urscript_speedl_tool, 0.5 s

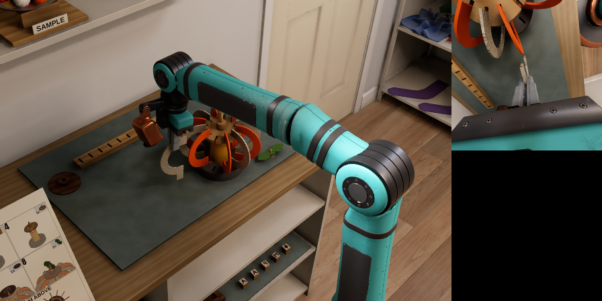R -105 1004 1181, -4 100 -2, 57 0 -82, 3. Base. Camera 1176, 2 65 76, 100 -3 0

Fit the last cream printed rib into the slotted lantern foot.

speedl(in_tool([0.131, 0.052, -0.016, -0.01, 0.07, -0.93]), a=5)
rq_move(255)
set_base([0.000, 0.000, 0.000])
